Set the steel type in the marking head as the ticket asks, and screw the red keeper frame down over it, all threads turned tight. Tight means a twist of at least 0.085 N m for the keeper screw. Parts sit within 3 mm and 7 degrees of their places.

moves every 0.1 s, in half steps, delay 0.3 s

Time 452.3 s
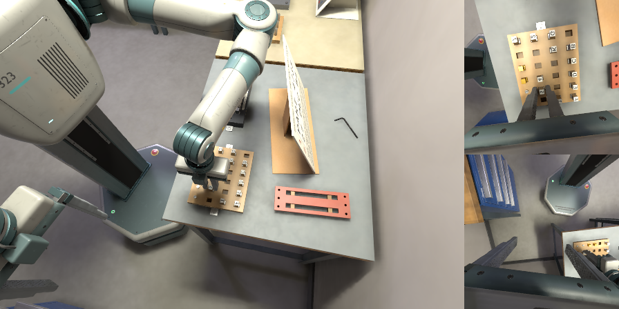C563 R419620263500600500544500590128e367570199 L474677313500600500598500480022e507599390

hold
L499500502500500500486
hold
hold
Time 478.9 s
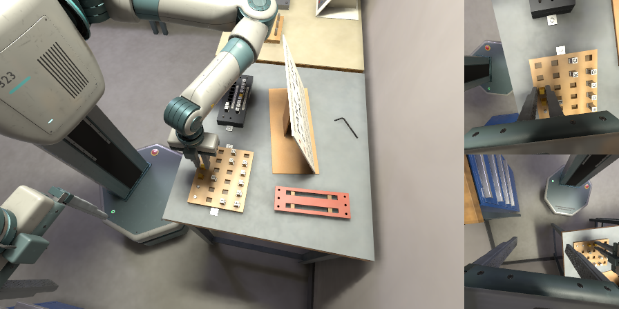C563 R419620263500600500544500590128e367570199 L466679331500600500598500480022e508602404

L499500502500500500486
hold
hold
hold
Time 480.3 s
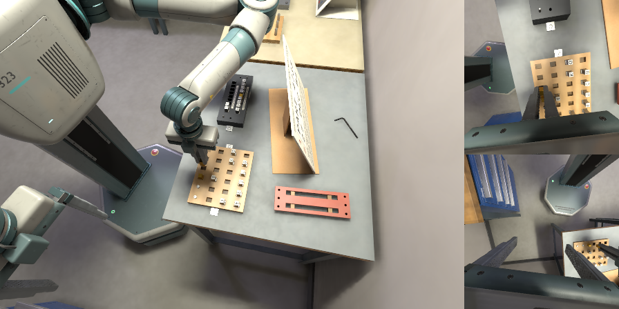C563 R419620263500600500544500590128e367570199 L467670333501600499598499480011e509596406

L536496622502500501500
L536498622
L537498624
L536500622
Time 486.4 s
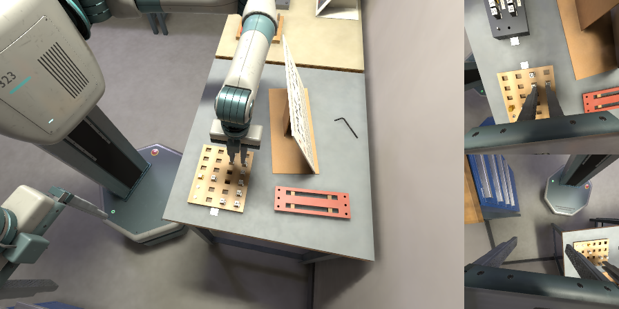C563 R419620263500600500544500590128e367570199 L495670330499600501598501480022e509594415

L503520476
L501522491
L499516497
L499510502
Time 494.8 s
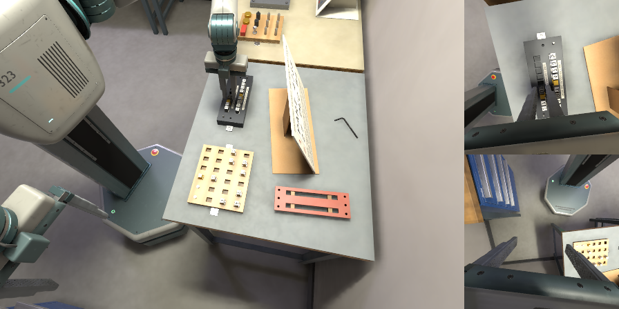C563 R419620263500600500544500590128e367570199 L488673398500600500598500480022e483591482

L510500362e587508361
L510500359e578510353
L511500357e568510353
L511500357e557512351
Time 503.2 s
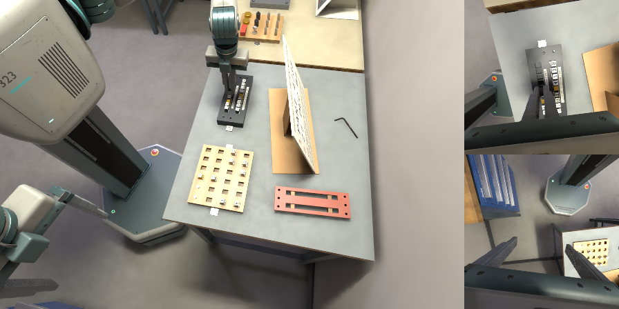C563 R419620263500600500544500590128e367570199 L489672403500600500598500480011e479591486

L499508502
L499514502
L499516502
L497518501
L497518501
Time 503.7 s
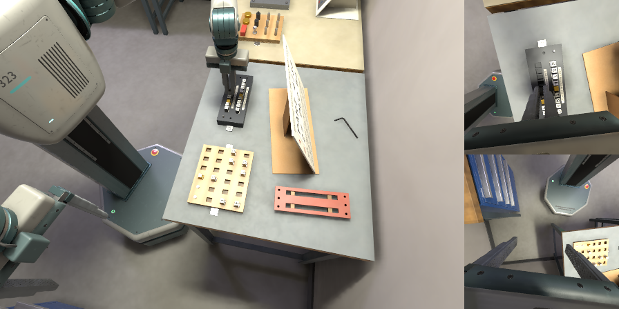C563 R419620263500600500544500590128e367570199 L489673403500600500598500480011e479591486

L497514501
hold
hold
hold
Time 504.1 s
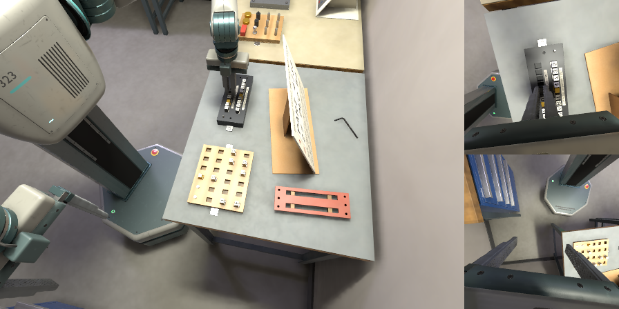C563 R420620263500600500544500590128e367570199 L489676403500600500598500480011e479592486

L498500499500500500511
hold
hold
hold
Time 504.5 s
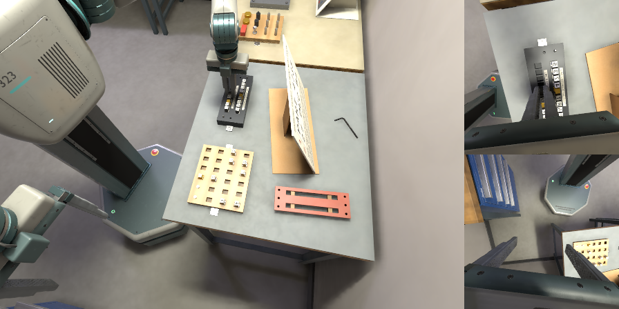C563 R419620263500600500544500590128e367570199 L488677403500600500598500480012e479592486

L499494502e503492495
L499480502
L498464499
L499454487
L502454468
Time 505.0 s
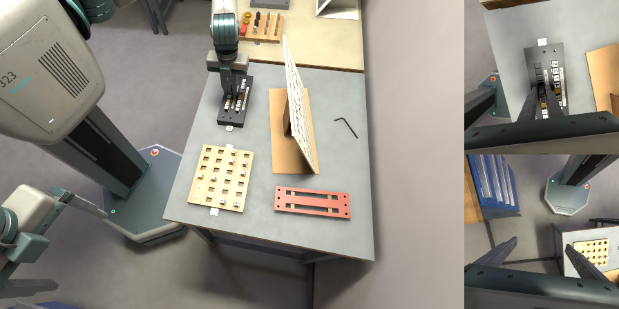C563 R420620263500600500544500590128e367570199 L489677403500600500598500480022e479592486

L507468433
L512484399
L516494375
L516500363e593510365
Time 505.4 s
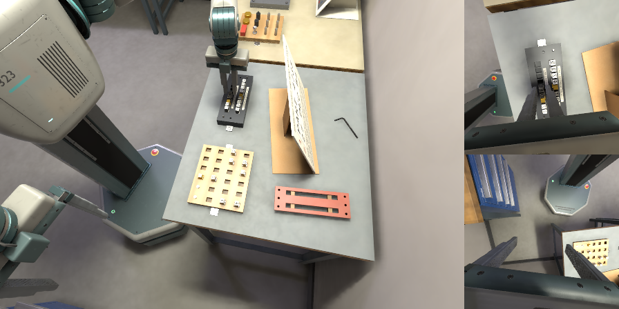C563 R419620263500600500544500590128e367570198 L489671402500600500598500480022e480590485

L516500360e585510360
L516500360e575506356
L516500360e565508354
L516502360e555508355
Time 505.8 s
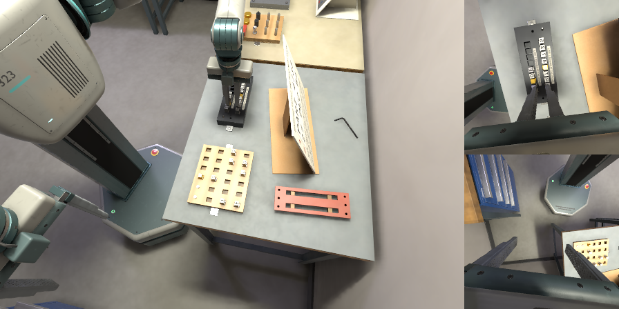C563 R420620263500600500544500590128e367570199 L491669384500600500598500480022e493591469

L516502360
L518502360
L518502360
L516500363
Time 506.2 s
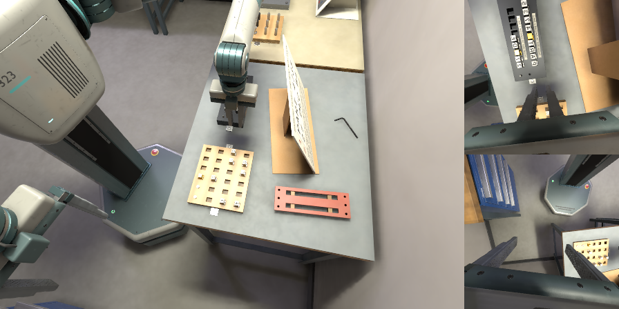C563 R419620263500600500544500590128e367570199 L494670363500600500598500480022e504592446

L515500377
L512502396
L508508424
L505514451
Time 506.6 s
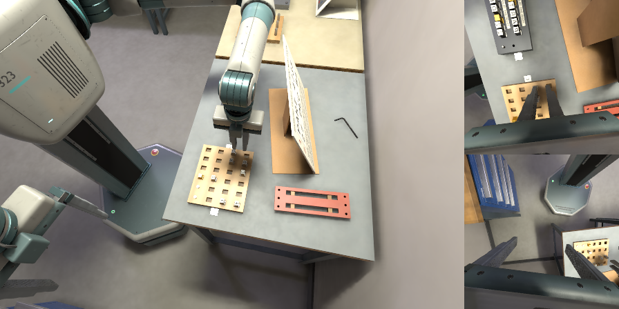C563 R419620263500600500544500590128e367570199 L497671341500600500598500480022e509594424

L502520475
L501522491e499512487
L499518497e500504493
L500510500e499504497
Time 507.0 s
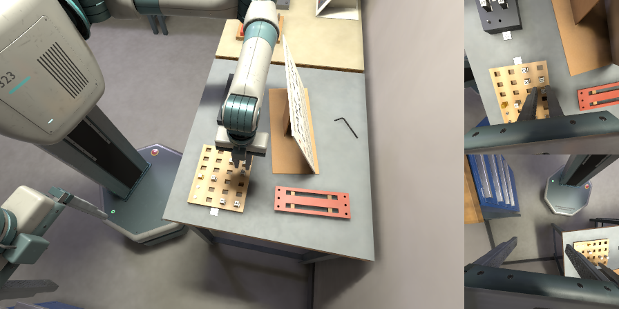C563 R419620262500600500544500590128e367570199 L498672326500600500598500480022e509595410

Le500498496
hold
hold
hold
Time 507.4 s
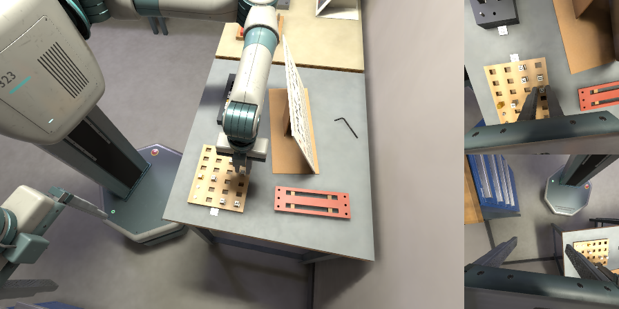C563 R419620263500600500544500590128e367570199 L499675325500600500598500480022e509597409

L498512503
L498526503
L500530504
L499524502
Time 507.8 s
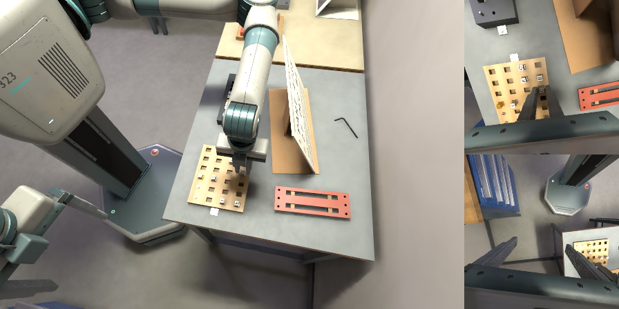C563 R419620263500600500544500590128e367570199 L499675325500600500598500480022e509596409

L499512502
hold
hold
L499500502500500500486
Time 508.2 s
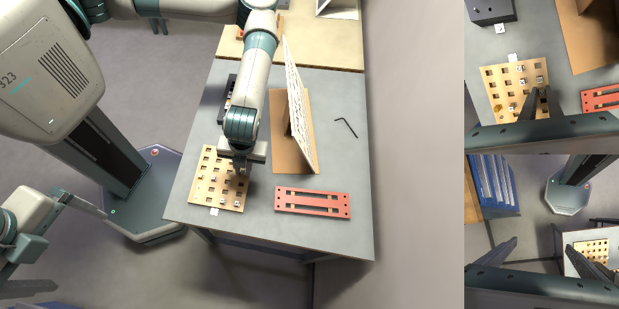C563 R419620263500600500544500590128e367570199 L499679325500600500598500480022e509599409

hold
hold
hold
L499496502500500500496
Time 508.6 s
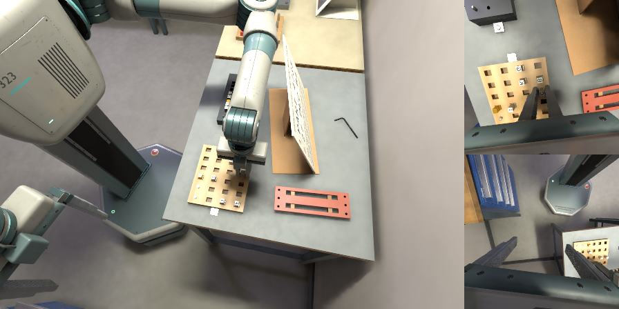C563 R419620263500600500544500590128e367570199 L499680325500600500598500480011e509599409

L499484502
L498466503500500500504
L498444506
L498430515
L495432537
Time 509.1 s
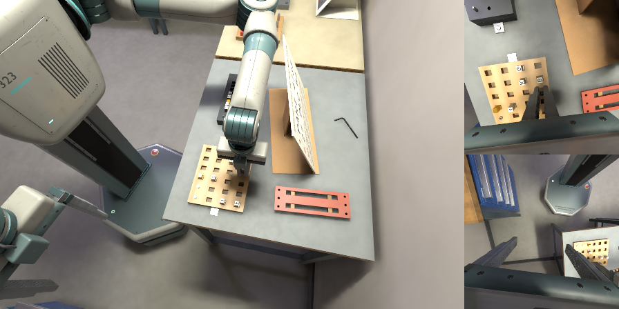C563 R419620263500600500544500590128e367570199 L499679325500600500598500480011e509599408

L492442564
L487462594
L484480618
L483490634
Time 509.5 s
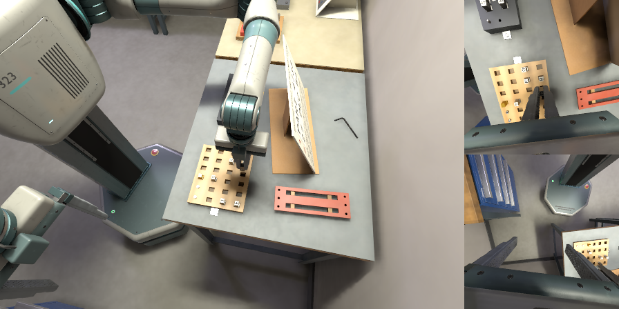C563 R419620262500600500544500590128e367570199 L498669328500600500598500480011e510594411

L482496640e475490636
L482498640
L482498640
L481500642
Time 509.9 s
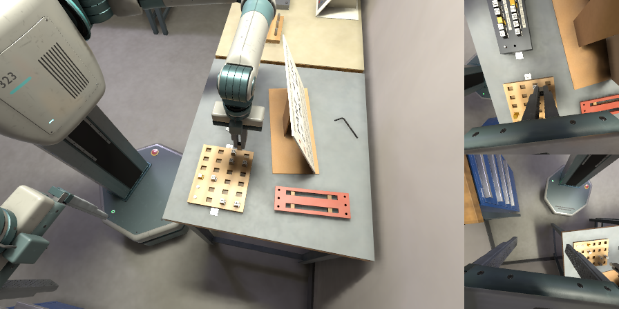C563 R419620263500600500544500590128e367570199 L496666345500600500598500480011e509592427

L481500642
L479500641
L480498639
L480498639
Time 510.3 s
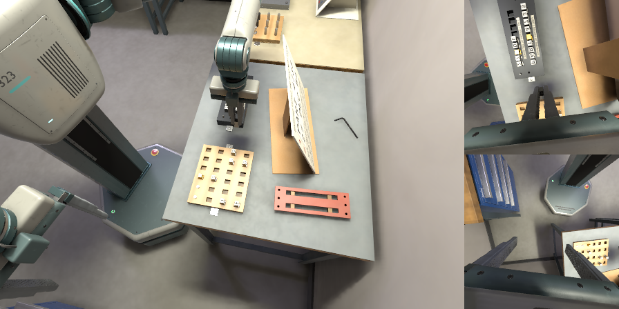C563 R419620263500600500544500590128e367570199 L494666367500600499598500480011e503590449

L481498637
L482498624
L484500606
L489502576
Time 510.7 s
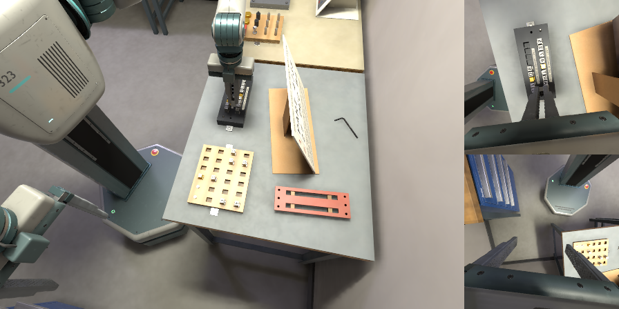C563 R419620263500600500544500590128e367570198 L492666389500600499598500480011e491590471

L492506550
L495518526
L495530511
L498534503
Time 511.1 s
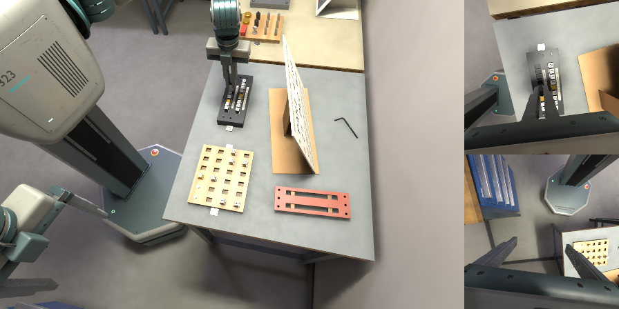C563 R419620263500600500544500590128e367570198 L490666405500600499598500480011e477589488

L497528501
hold
hold
hold
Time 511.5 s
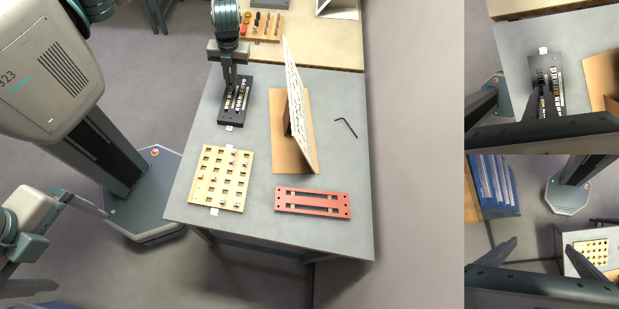C563 R420620263500600500544500590128e367570198 L489671407500600500598500480011e475589490

hold
L498504499
L499508497
L499514497
L498516499
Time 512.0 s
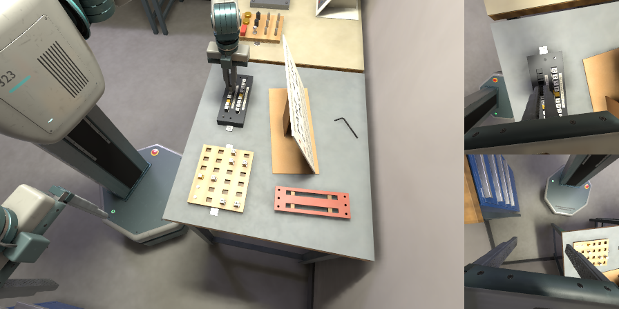C563 R419620263500600500544500590128e367570199 L489672407500600500598500480011e475590490

L498518499
L497518501
L498514499
hold
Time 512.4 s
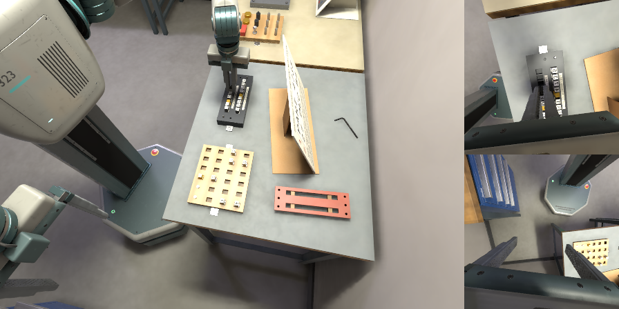C563 R420620263500600500544500590128e367570199 L489675407500600500598500480011e476591489

hold
hold
L498500499498500499511
hold
hold
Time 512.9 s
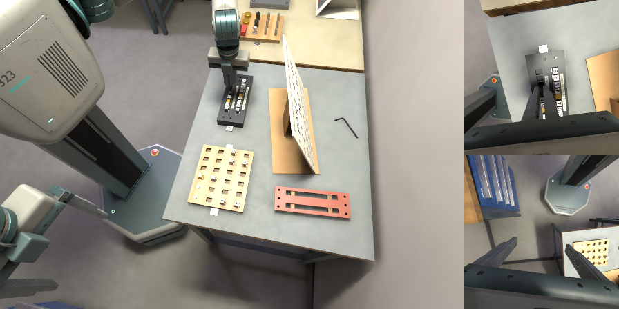C563 R419620263500600500544500590128e367570199 L489677407500600500598500480011e476592489

L497498501500500500500
L497494501
L499480502
L498464499e503482499
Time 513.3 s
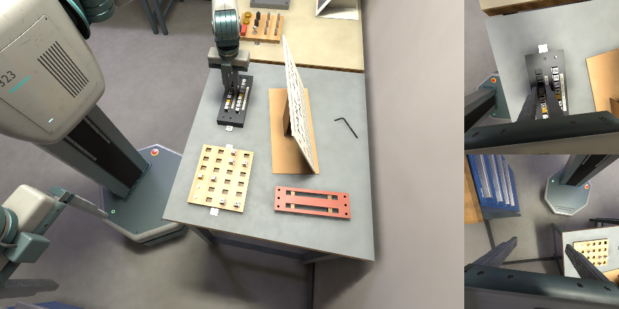C563 R420620263500600500544500590128e367570199 L489677407500600500598500480022e476592489

L496454488
L489454472
L479468437
L470482405
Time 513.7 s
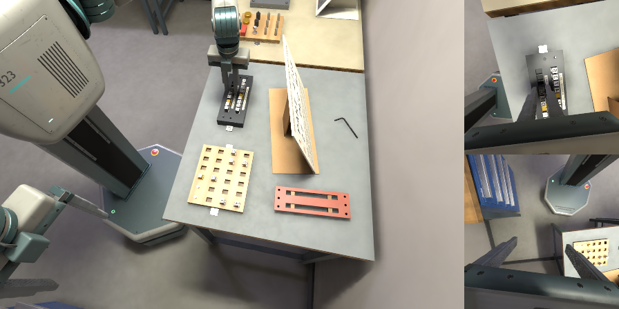C563 R420620263500600500544500590128e367570199 L489674407500600500598500480022e475591489

L464494382
L460500373
L460500370
L460500370
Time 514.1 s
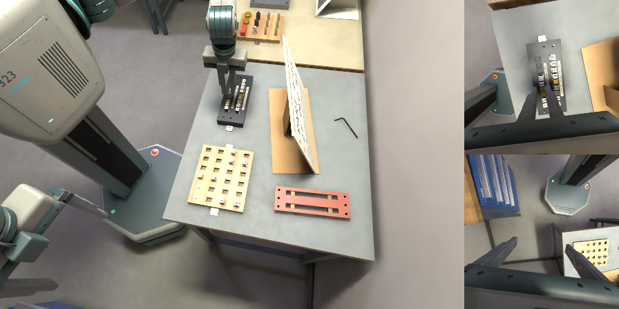C563 R419620263500600500544500590128e367570199 L487669397500600500598500480022e482590483

L458500369e577516350
L458502369e568514346
L460502370
L460502370
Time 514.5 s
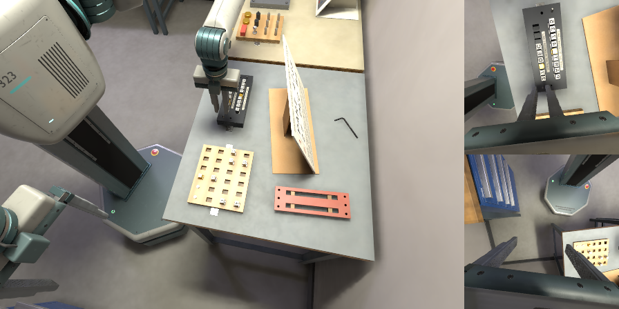C563 R420620263500600500544500590128e368570199 L481669377500600500598500480022e497593462

L460502370
L458502369
L460502370
L460500373
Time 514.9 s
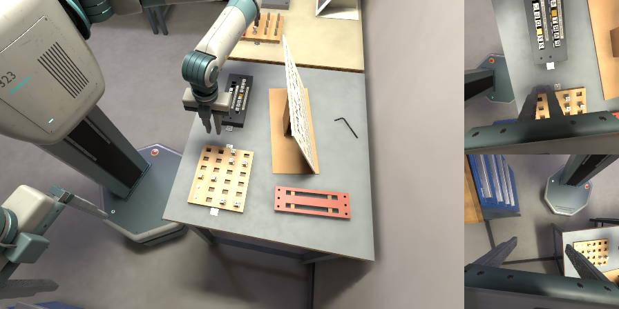C563 R419620263500600500544500590128e368570199 L475670356500600500598500480022e506595437

L463500384
L469502400e493504384
L477508428
L485514453
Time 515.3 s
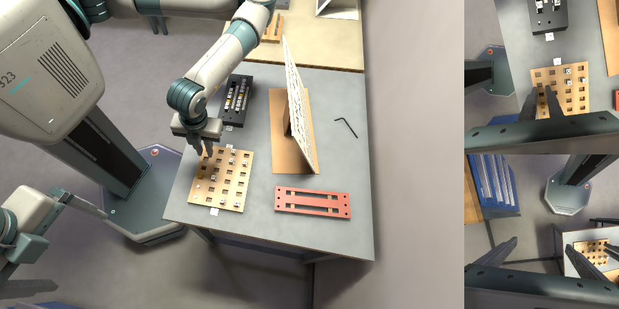C563 R419620263500600500544500590128e367570199 L469671336500600500598500480022e509598413

L492518476
L496522491
L498516499
hold
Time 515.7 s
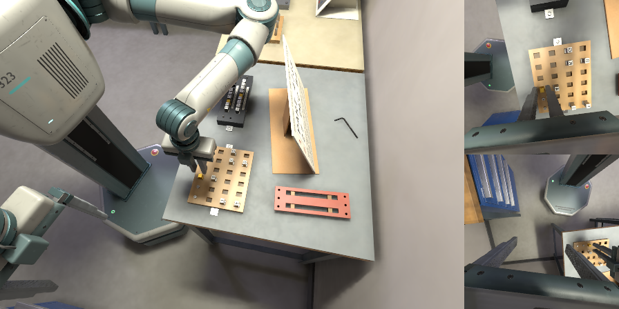C563 R419620262500600500544500590128e367570199 L465672324500600500598500480022e508599397

hold
hold
hold
hold
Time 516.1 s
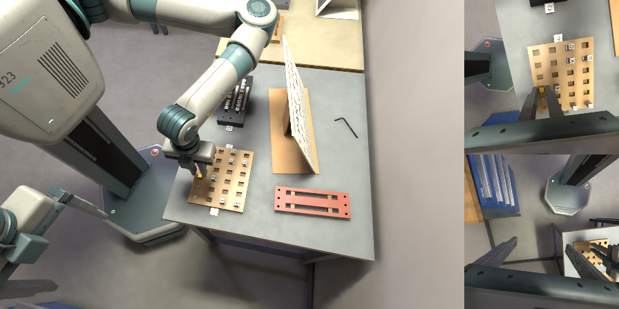C563 R419620263500600500544500590128e367570199 L465675323500600500598500480022e508601396

hold
L500500504
hold
hold
L500498504
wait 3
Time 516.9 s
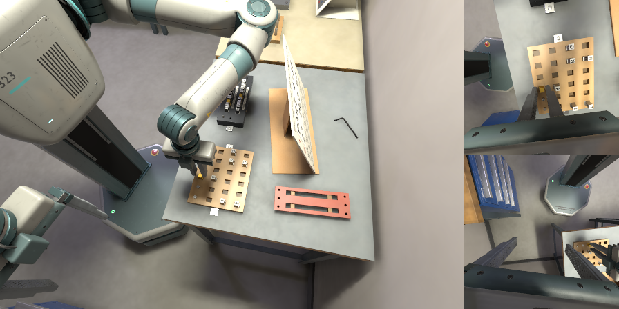C563 R419620263500600500544500590128e367570199 L465675323500600500598500480022e508601396

L499514502
L499528502
L499532502
L499524502
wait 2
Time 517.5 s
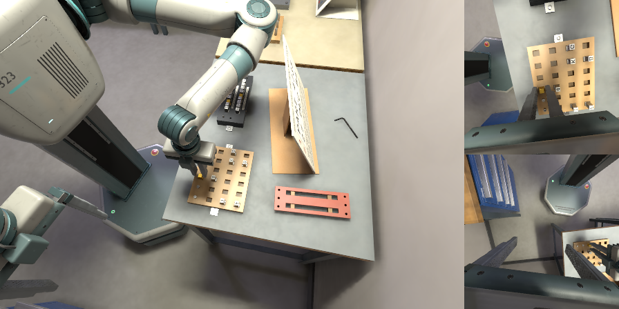C563 R419620263500600500544500590128e367570199 L465677323500600500598500480022e508602396

hold
L499500502500500500486
hold
hold
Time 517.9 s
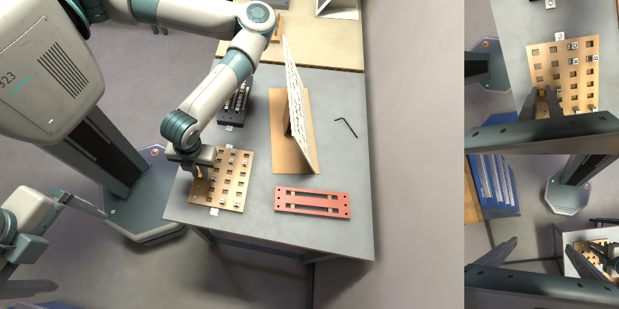C563 R419620263500600500544500590128e367570199 L465680323500600500598500480022e507604397

hold
L499496502500500500496
L499484502
L499466502500500500504
L498444506
L503430514
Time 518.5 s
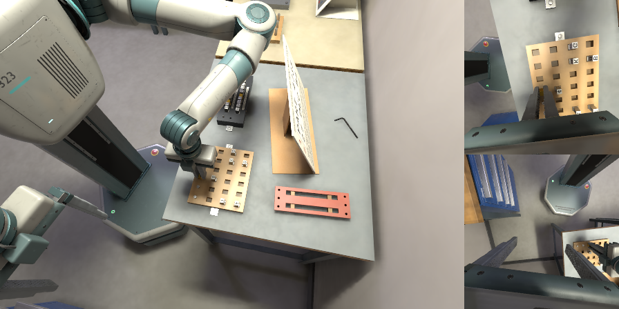C563 R419620263500600500544500590128e367570199 L465680323500600500598500480011e507604396

L508430536
L515442562
L523462591
L529480614
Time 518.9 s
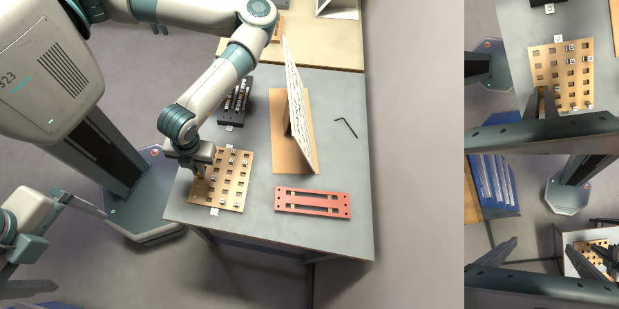C563 R419620262500600500544500590128e367570199 L465673324500600500598500480011e508600397

L535492627
L536496632e488486652
L535498634e479486655
L535498634e469484656
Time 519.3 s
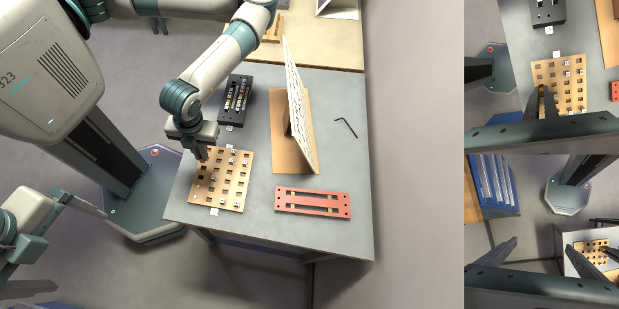C563 R419620262500600500544500590128e367570199 L468666335500600500598500480011e509595409

L535500634
L535500634
L535500634
L534498633
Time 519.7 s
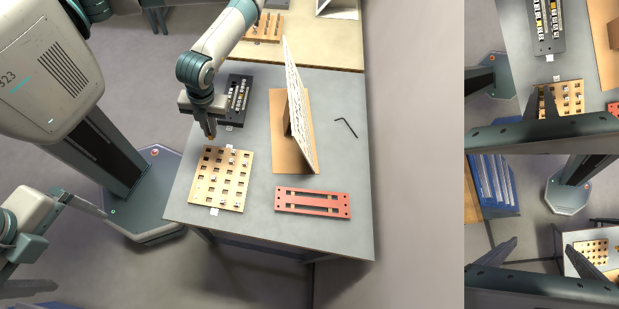C563 R419620263500600500544500590128e367570199 L474666356500600499598500480011e507593434

L534498633
L534498633
L535498634
L535498631
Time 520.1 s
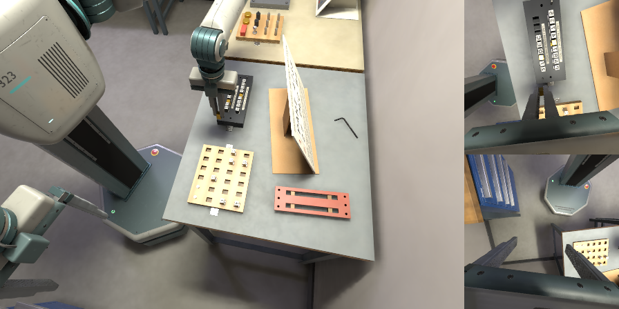C563 R419620263500600500544500590128e367570198 L480666376500600500598500480011e498592459

L531498619
L525500602
L519502574
L513506546
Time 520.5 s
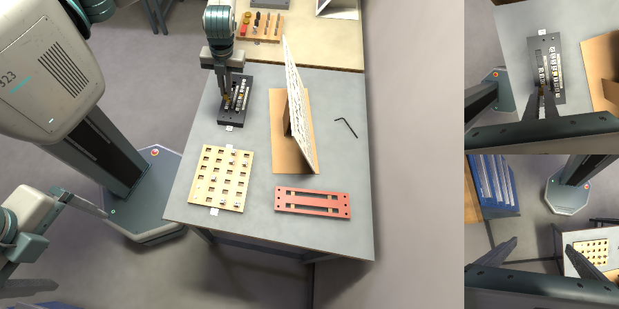C563 R419620263500600500544500590128e367570199 L486666397499600500598500480011e483590482

L507518523
L501530510
L498534503
L497528501
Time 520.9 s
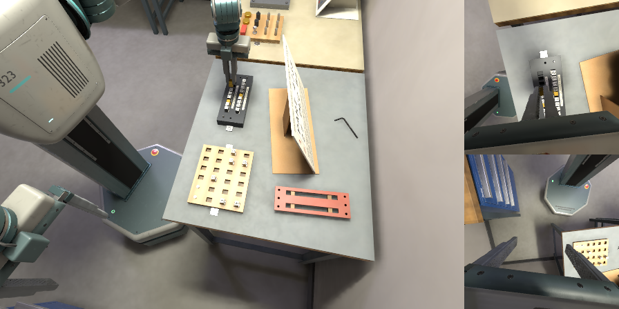C563 R419620263500600500544500590128e367570199 L490666410500600500598500480011e472588493

L497516501
hold
hold
L498500499
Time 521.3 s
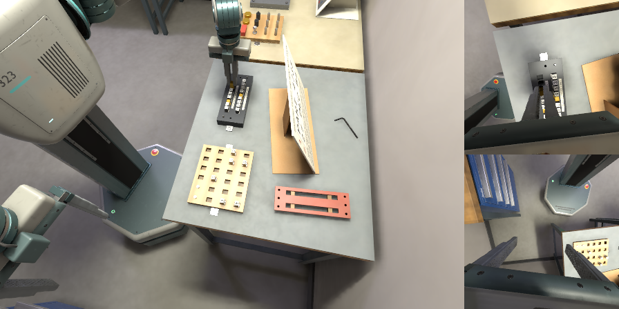C563 R420620263500600500544500590128e367570199 L490671412500600500598500480011e471590493

hold
hold
hold
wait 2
L497498498
